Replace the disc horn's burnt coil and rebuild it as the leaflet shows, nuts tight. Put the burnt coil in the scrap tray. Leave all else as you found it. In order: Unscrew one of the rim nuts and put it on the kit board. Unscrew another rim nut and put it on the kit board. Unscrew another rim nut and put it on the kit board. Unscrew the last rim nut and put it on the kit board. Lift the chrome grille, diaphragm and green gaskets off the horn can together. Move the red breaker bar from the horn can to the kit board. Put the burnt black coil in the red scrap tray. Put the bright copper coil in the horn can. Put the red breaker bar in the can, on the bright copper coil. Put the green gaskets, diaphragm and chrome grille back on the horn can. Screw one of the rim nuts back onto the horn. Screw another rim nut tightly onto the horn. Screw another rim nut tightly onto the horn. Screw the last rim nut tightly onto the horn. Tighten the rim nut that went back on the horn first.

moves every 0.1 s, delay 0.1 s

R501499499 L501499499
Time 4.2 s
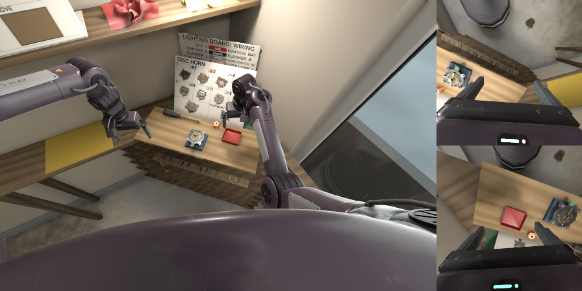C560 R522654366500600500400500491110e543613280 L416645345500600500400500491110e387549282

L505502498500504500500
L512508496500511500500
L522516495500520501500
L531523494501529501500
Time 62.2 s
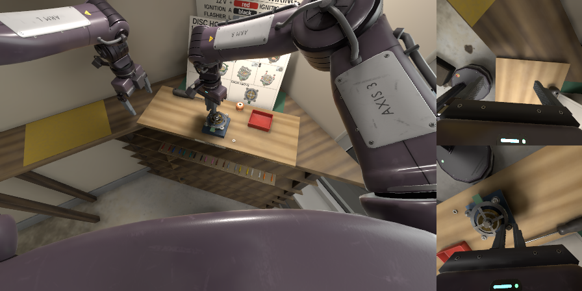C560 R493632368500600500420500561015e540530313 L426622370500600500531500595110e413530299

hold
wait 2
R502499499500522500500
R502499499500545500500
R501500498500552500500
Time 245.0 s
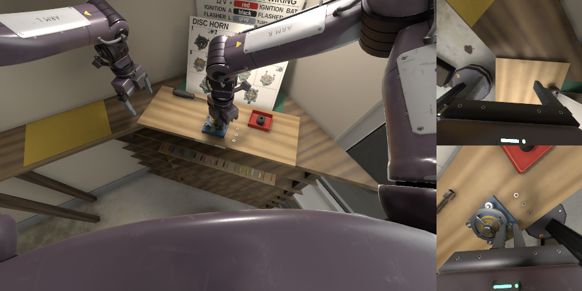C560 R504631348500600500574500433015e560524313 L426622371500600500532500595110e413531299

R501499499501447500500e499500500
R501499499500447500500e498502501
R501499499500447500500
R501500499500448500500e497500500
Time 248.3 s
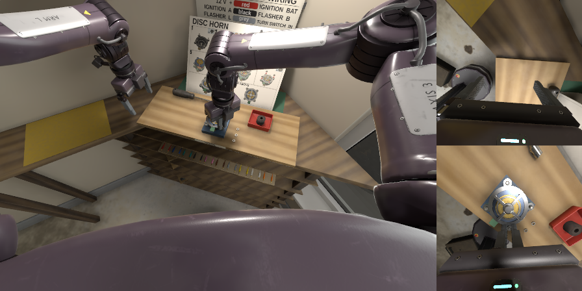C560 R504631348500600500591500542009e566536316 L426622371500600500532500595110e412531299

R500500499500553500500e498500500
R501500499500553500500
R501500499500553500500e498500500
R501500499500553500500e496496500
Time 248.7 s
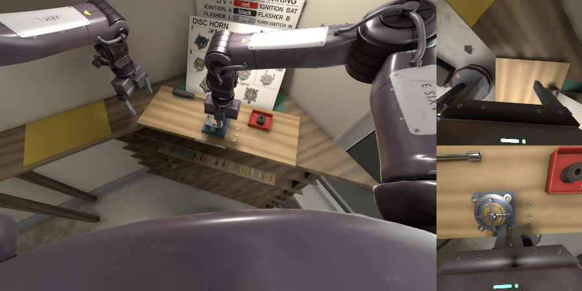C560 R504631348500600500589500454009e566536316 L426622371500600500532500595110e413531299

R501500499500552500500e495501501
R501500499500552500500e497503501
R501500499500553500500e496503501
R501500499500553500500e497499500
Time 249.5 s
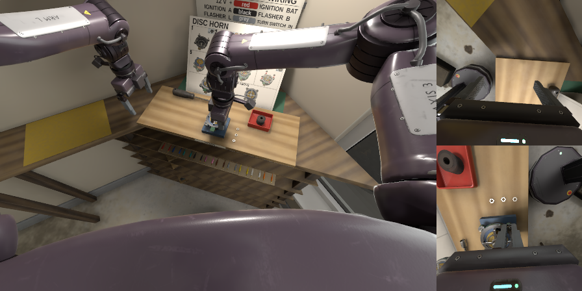C560 R504632348500600500451500413009e566537316 L426623371500600500532500595110e412531299

R500500499500553500500e499501500
R500500499500549500510
R500500499500531500506
R501500499500513500500
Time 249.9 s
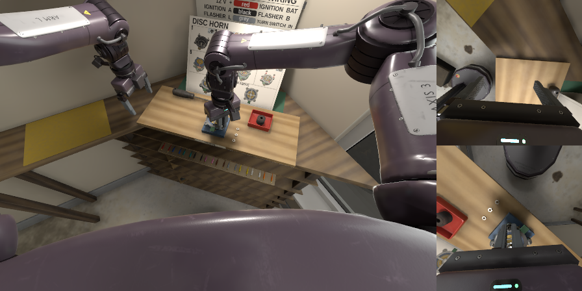C560 R504631348500600500408500461009e566538316 L426622371500600500532500595110e412531299

hold
hold
hold
hold
hold
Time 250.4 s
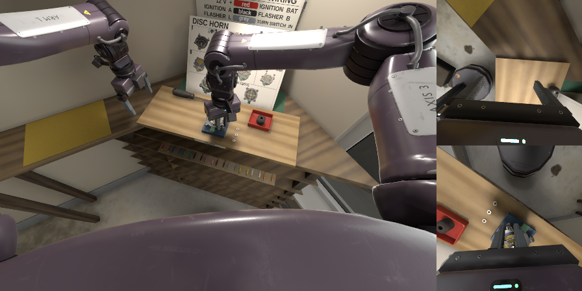C560 R504632348500600500407500464019e566538316 L426622371500600500532500595110e412531299

hold
hold
hold
R501499499500478500500
R501499499500456500500e495489499
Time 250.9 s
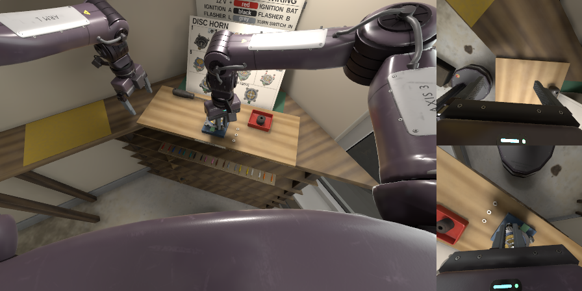C560 R504631348500600500408500460015e566538316 L426622371500600500532500595110e412531299

R500499499500448500500
R500499498500447500500
R501499499500447501500e493487498
R501499499500447501500
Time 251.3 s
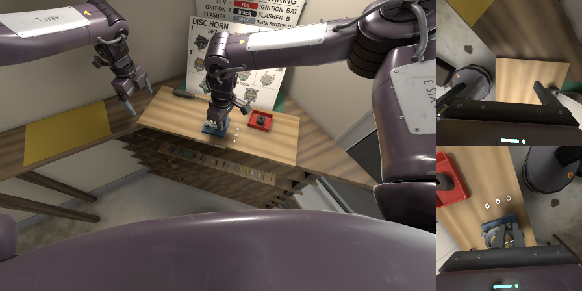C560 R504632348500600500464500407015e564532315 L426622371500600500532500595110e413531299

R501499499501447500500
R499499499501447500500e490488497
R500499499500448500500
R500499498500448500500
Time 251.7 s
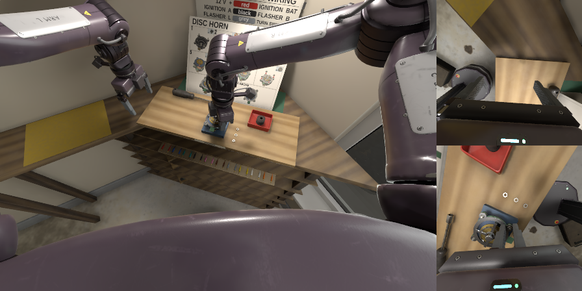C560 R504631348500600500542500409015e561525314 L426622371500600500532500595110e412531299

R501499499500447500500e493495499
R501500499500447500500e497499500
R501500499500448500500e497502501
R501500499500448500500e498503501
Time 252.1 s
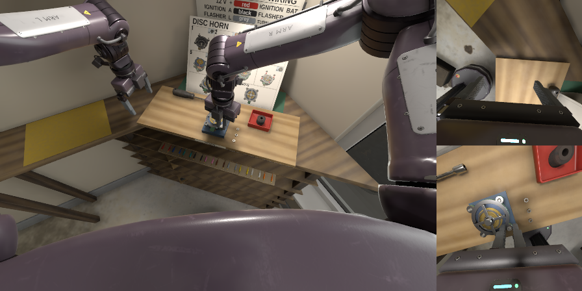C560 R504631348500600500591500458015e560524313 L426622371500600500532500595110e413531299

R501499499500447500500e499503501
R501499499501447500500e499502501
R501499499501447500500e498502501
R501500498500447500500e498502501
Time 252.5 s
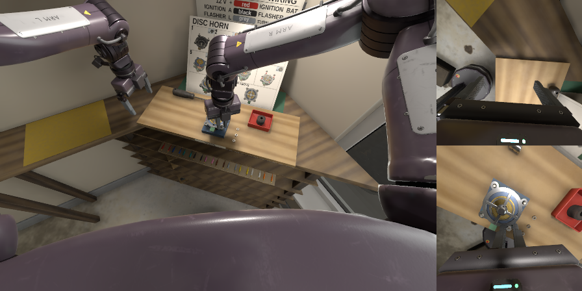C560 R504632348500600501589500545015e560524313 L426622371500600500532500595110e413531299

R501500498500448500500e496500500
R501499499500448500500e497501500
R500499499500447500500e499503501
R500499499500447500500e498502501
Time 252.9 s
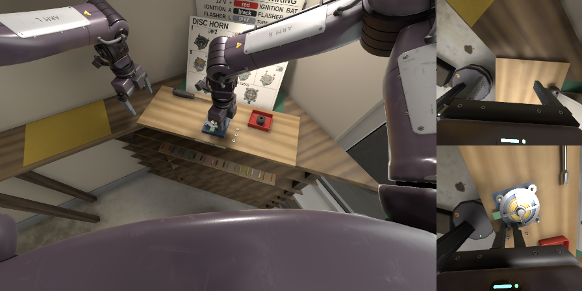C560 R504631348500600500540500592015e560523313 L426622371500600500532500595110e412531299

R501499499500447500500e498502501
R500499499500447500500e496502501
R501500499500447500500e496502501
R500500499500451500485
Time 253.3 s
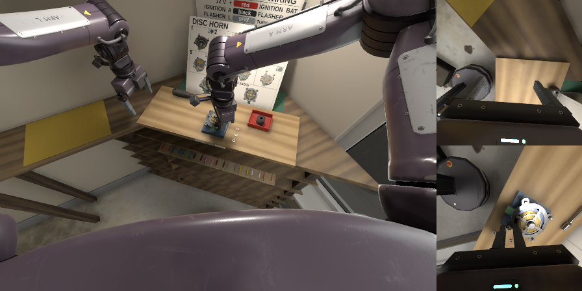C560 R504632348500600500452500588015e559523313 L426622371500600500532500595110e412531299

R501499499500469500500
R501498499500487500500
R500499498
hold
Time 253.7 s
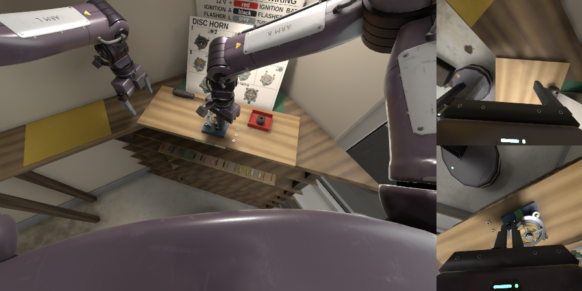C560 R504632348500600500422500563009e558522312 L426622371500600500532500595110e412531299

hold
hold
hold
R501499499500522500500
R501499499500545500500
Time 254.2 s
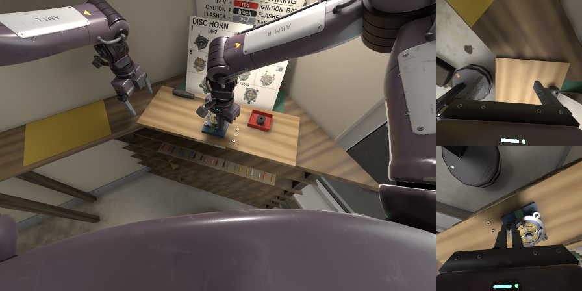C560 R504632348500600500431500572009e559523313 L426622371500600500532500595110e412531299

R501499499500552501500
R501499499500552501500
R500499499500553500500
R500499499500553500500
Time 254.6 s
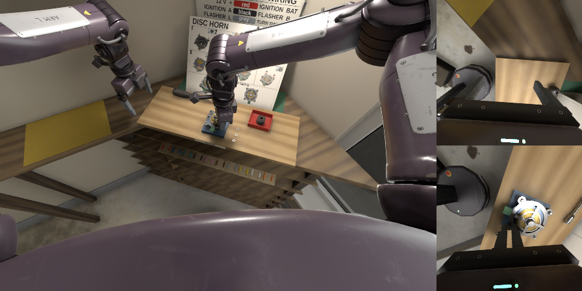C560 R504632348500600500494500600009e562528314 L426622371500600500532500595110e412531299

R500500499501553500500
R500500500501553500500
R500500500500552501500
R500500500500552501500e502512502
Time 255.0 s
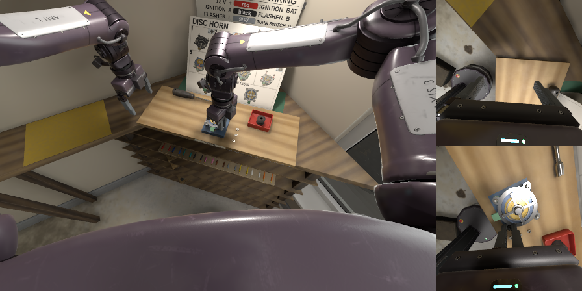C560 R504632348500600500568500573009e565534316 L426622371500600500532500595110e412531299

R500499500501553500500e497504501
R501500500501553500500e497503501
R501500500501552500500e498499500
R501499500500553500500e497499500
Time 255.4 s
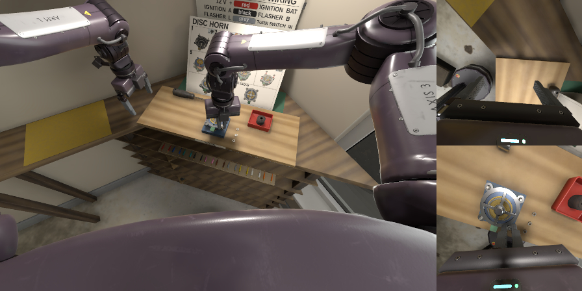C560 R504632348500600500600500493009e566537316 L426623371500600500532500595110e413531299

R501499500500553500500e497499500
R500500500501552500500e497502501
R500500499501552500500e499499500
R501499499500553501500e499500500
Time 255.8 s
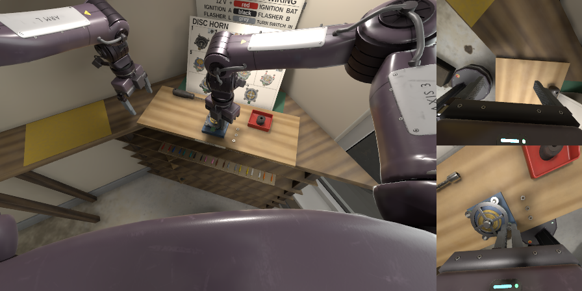C560 R504632348500600500571500430009e566537316 L426622371500600500532500595110e413531299

R501499499500553500500e499500500
R501499499500553500500e497503501
R501499499500552500500e497503501
R501499499500553500500e497503501
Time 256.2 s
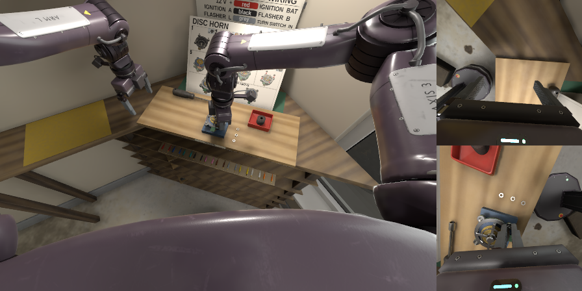C560 R504632348500600500489500401009e566537316 L426622371500600500532500595110e413531299

R501499499500553500500e498499500
R501499498500553500500e499500500
R501499498500553500500e499500500
R501499498500549500510
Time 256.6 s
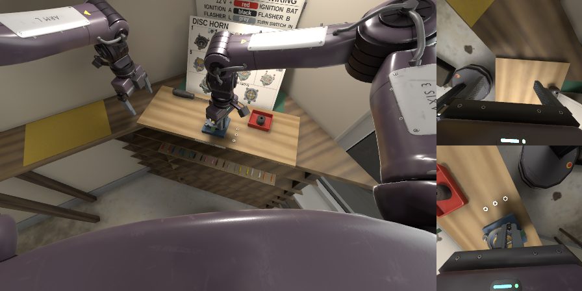C560 R504632348500600500427500431009e566536316 L426622370500600500532500595110e412531299

R501499499500531500506
R501499499500512500500
R501499499500503500500
hold
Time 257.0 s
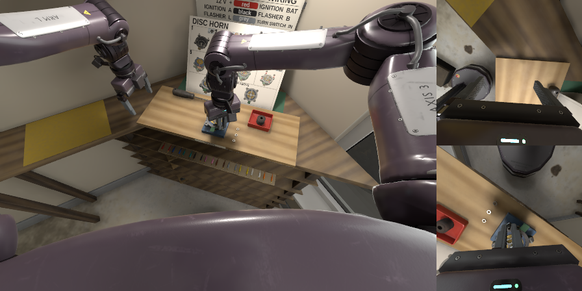C560 R504632348500600500407500464010e566538316 L426622371500600500532500595110e412531299

hold
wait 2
R501499499500478500500
R501499499500456500500e494489499
R500499499500448500500
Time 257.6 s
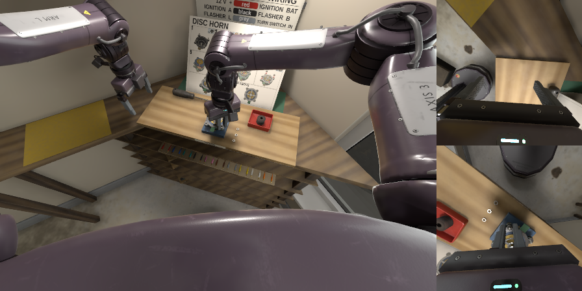C560 R504632348500600500417500444015e565536316 L426622371500600500532500595110e412531299

R500499498500447500500
R501500498500447500500e493487498
R501500499500447501500
R501499499500447501500
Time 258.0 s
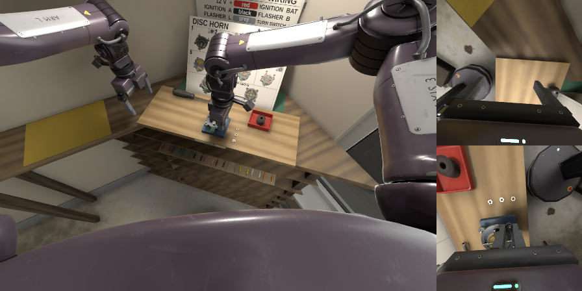C560 R504632348500600500483500401015e563530315 L426623371500600500532500595110e412531299

R499499499501447500500e489487497
R499499499501448500500
R500499499500448500500
R501499499500447500500e494496499
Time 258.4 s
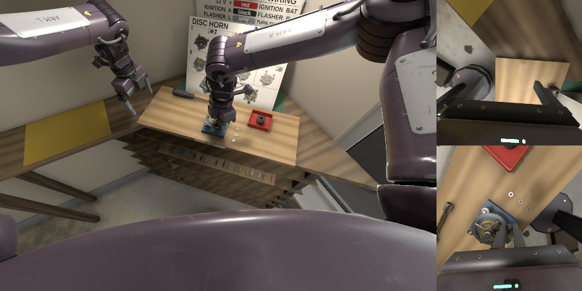C560 R504632348500600500559500419015e560524313 L426623371500600500532500595110e413531299

R501499499500447500500e498502501
R500500498500447500500e499504501
R500500499500448500500e498501500
R500499499500447500500e498502501
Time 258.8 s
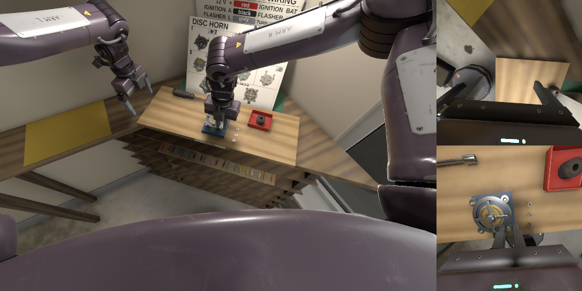C560 R504632348500600500599500486015e559524313 L426622371500600500532500595110e412531299

R501499499500447500500e500504502
R502500499500447500500
R501499499500448500500e498501500
R500499499500447500500e499501500
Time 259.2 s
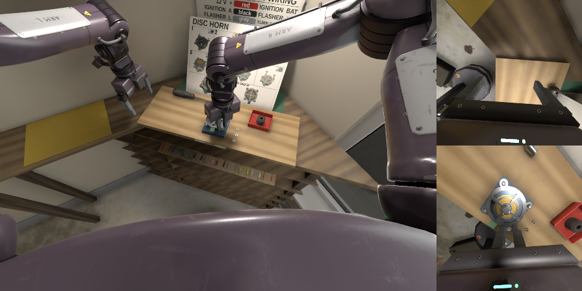C560 R504632348501600500579499562015e559524313 L426623371500600500532500595110e412531299

R501499499500447500500e499503501
R501499499500447500500e501503501
R501500499500448500500e499502501
R501500498500448500500e498500500
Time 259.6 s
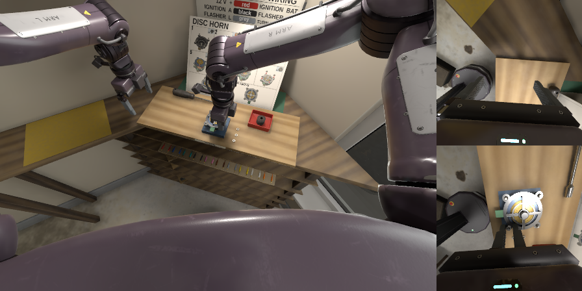C560 R504632348500600500510500599015e560524313 L426622371500600500532500595110e413531299

R499499498500447500500e497501500
R500499499500447500500e496500500
R500499499500450500485
R501499499500468500500
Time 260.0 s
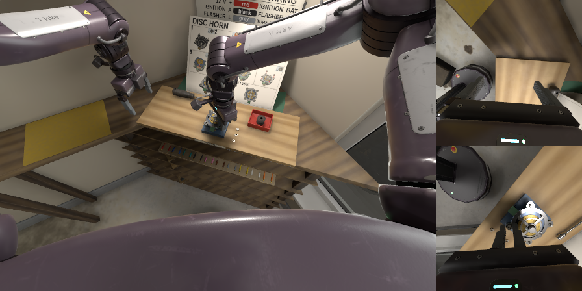C560 R504632348500600500436500577015e559522312 L426622371500600500532500595110e413531299

R500499498500488500500
R499499498500497500500
hold
R501500499
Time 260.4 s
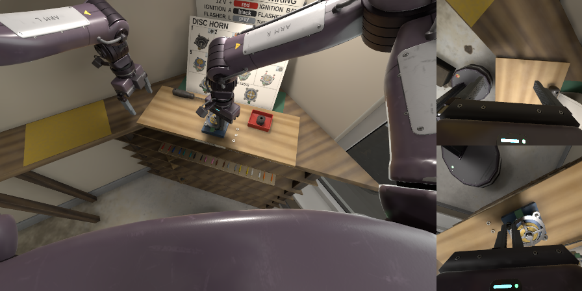C560 R504632348500600500422500563009e558521312 L426622371500600500532500595110e412531299

hold
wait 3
R501500499500523500500
R501500499500545501500
R500500499500553501500
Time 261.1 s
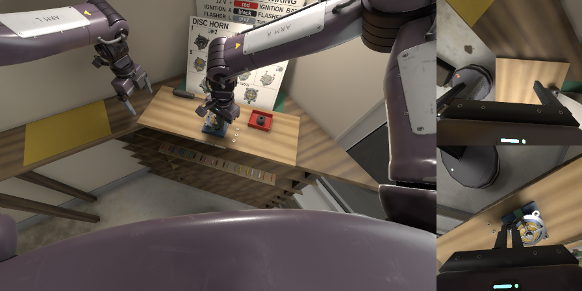C560 R504632348500600500439500579009e560524313 L426622371500600500532500595110e413531299

R500500500500553500500
R500500500500553500500
R500500500501553501500
R500500500501553501500
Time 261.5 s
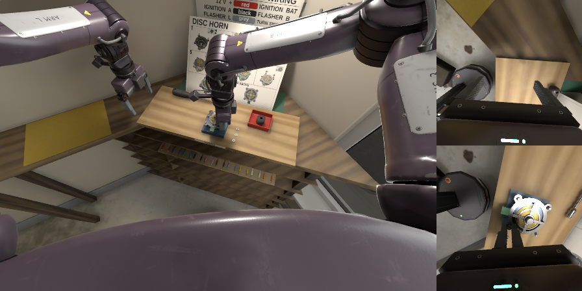C560 R504632348501600500515500599009e563531315 L426622371500600500532500595110e412531299

R500500500500553501500
R500500500500554500500
R500500500500553500500e501512502
R500500500501553500500e498504501
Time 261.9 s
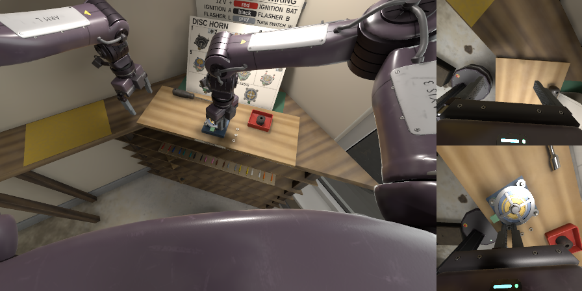C560 R504632348500600500582500558009e565536316 L426622371500600500532500595110e412531299

R500500500501550500510e497503501
R500500500501532500507
R500500500500513500500
hold
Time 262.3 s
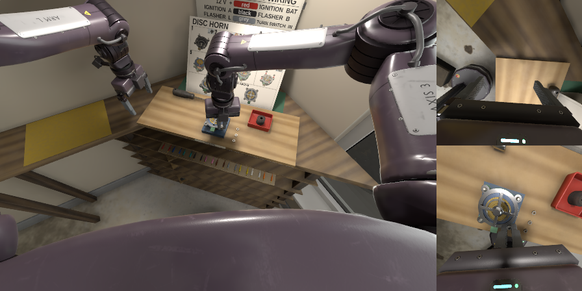C560 R504632348500600500600500503009e566538316 L426622371500600500532500595110e412531299

hold
R501499499
hold
hold
